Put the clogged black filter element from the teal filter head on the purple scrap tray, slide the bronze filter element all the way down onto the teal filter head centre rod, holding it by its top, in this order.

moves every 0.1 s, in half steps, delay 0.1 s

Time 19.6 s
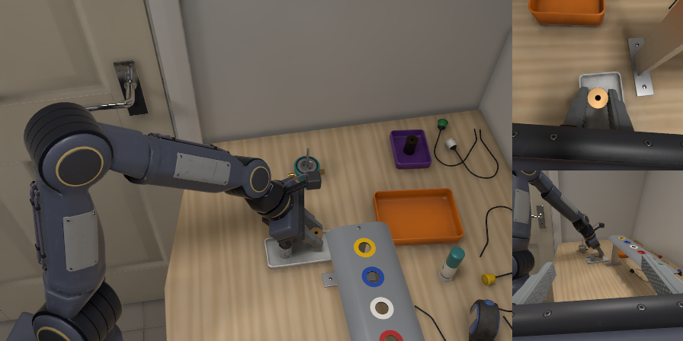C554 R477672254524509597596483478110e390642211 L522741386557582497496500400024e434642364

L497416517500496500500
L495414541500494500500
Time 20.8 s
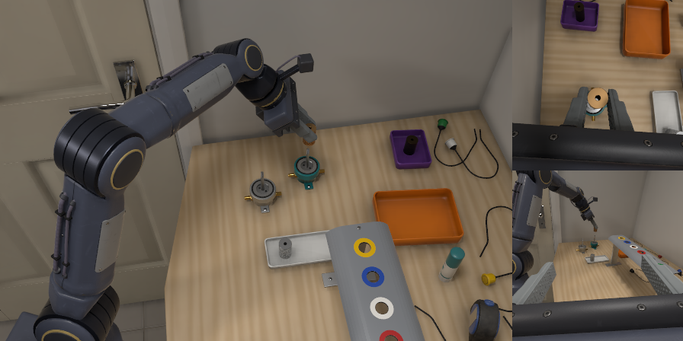C554 R477672254524509597596483478110e390642211 L520714428557582502503500400024e444644363

L498524499
L497512498
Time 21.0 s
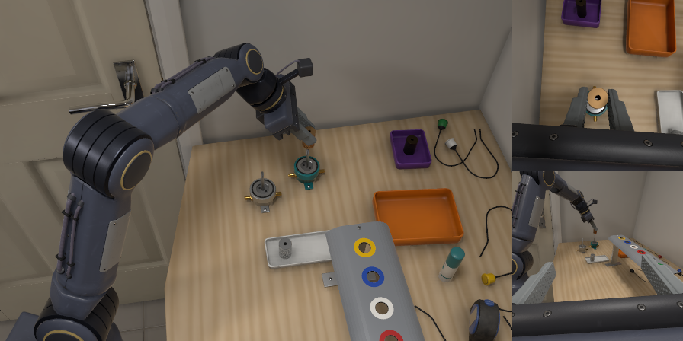C554 R477672254524509597596483478110e390642211 L519717428557582502504500400024e446645363

hold
hold
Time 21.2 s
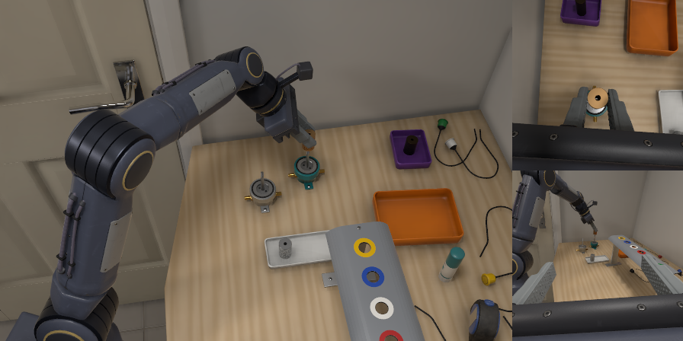C554 R477672254524509597596483478110e390642211 L519718428557582502504500400024e447645363

hold
L498498499
L498502499
L498506499
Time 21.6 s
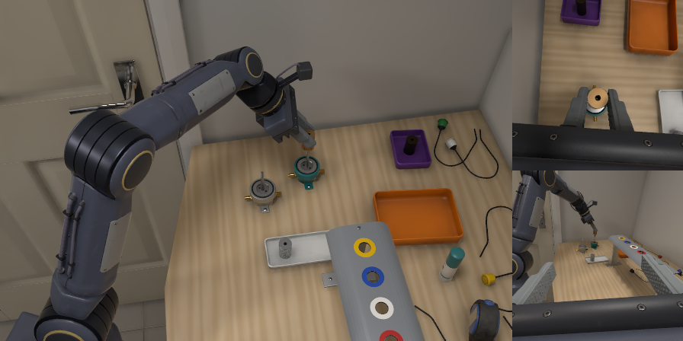C554 R477672254524509597596483478110e390642211 L519718428557582502504500400024e447645363

L497508501
L497508501
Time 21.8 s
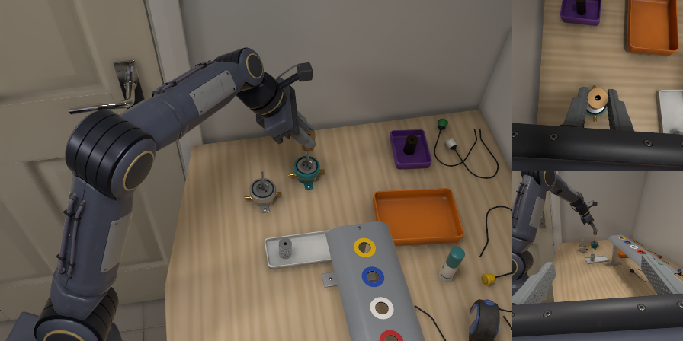C554 R477672254524509597596483478110e390642211 L520719428557582502504500400024e447645363

L498508499
L498508499
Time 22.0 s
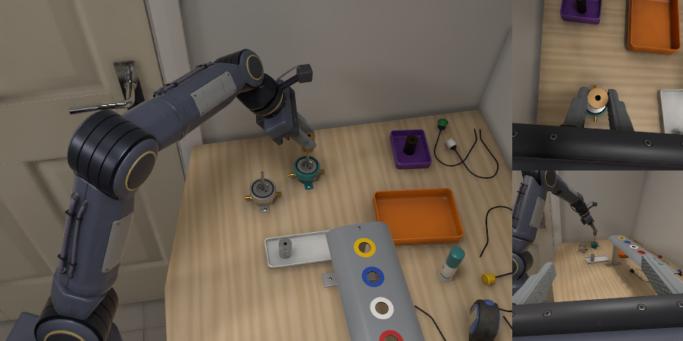C554 R477672254524509597596483478110e390642211 L519720428557582502504500400024e448646364

L497508501
L497508498
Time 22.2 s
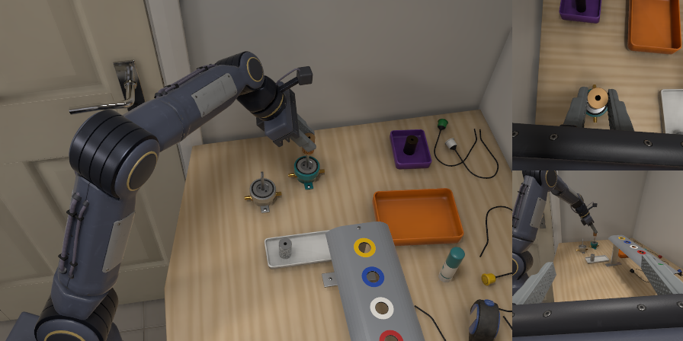C554 R477672254524509597596483478110e390642211 L520721428557582502504500400024e448646364

L497508498
L497508501
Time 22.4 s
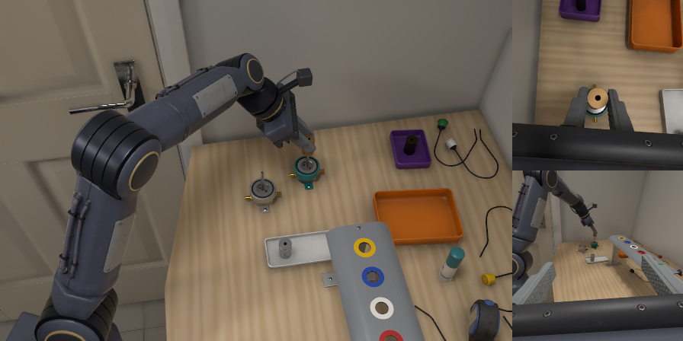C554 R477672254524509597596483478110e390642211 L520722428557582502504500400024e449646364

L497508501
L497508501
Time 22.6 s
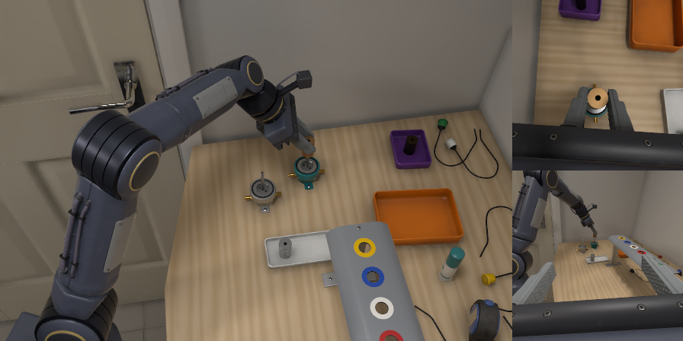C554 R477672254524509597596483478110e390642211 L520724428557582502504500400024e449646364

L497508498
L498510499
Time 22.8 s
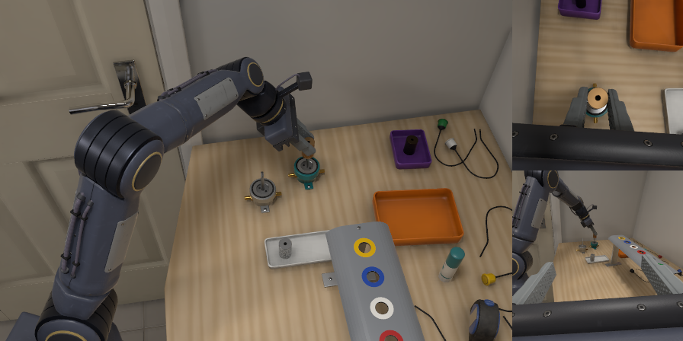C554 R477672254524509597596483478110e390642211 L520725428557582502504500400024e450647364

L497508501
L498508499
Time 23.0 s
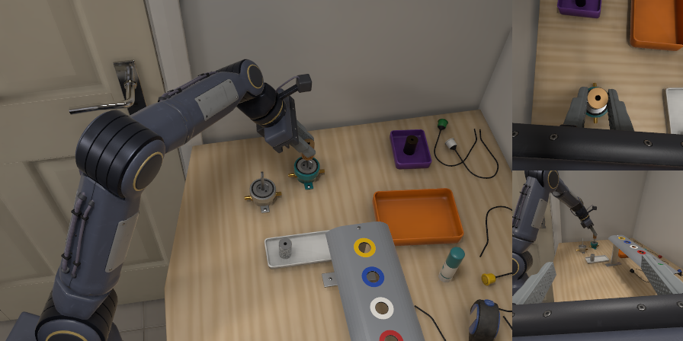C554 R477672254524509597596483478110e390642211 L520726428557582502504500400024e450647364

L498508499
L498508499
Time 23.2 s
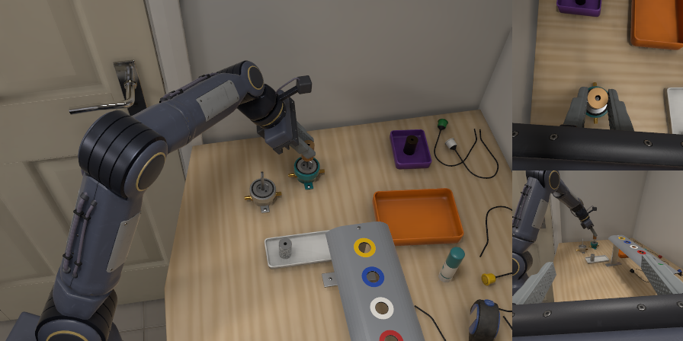C554 R477672254524509597596483478110e390642211 L520727428557582502504500400024e451647364

L496508500
L496508500
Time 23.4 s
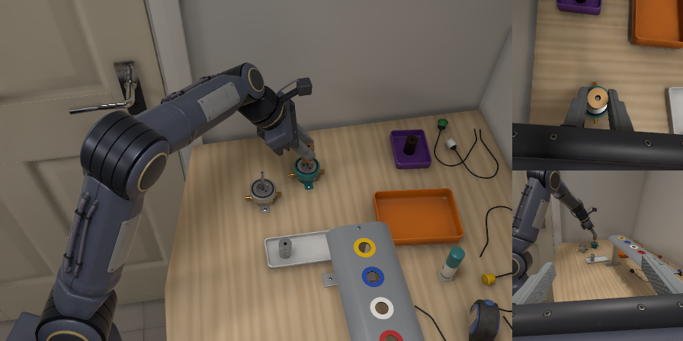C554 R477672254524509597596483478110e390642211 L520728428557582502504500400024e451647365

L497508501
L497510501
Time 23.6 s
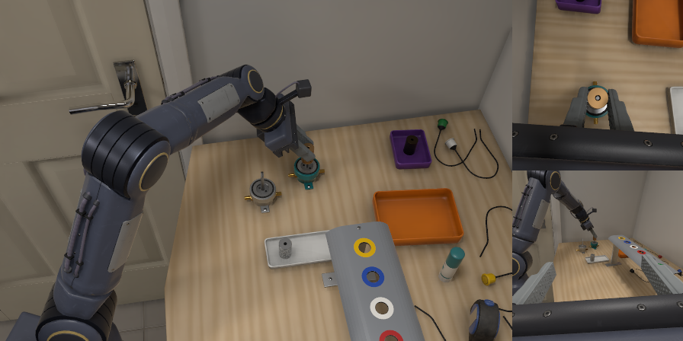C554 R477672254524509597596483478110e390642211 L519729428557582502504500400024e451648365

L498510499
L498508499
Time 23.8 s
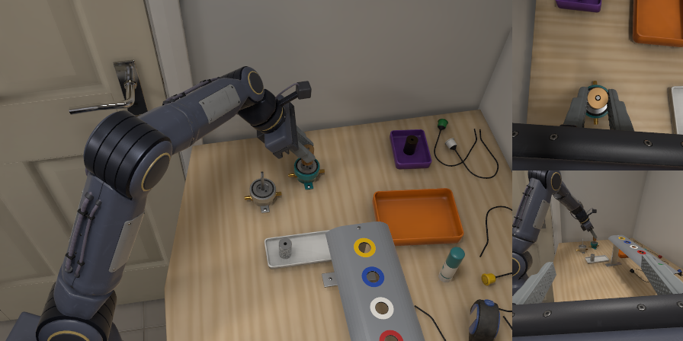C554 R477672254524509597596483478110e390642211 L520730428557582502504500400024e452648365

L498508499
L498508499
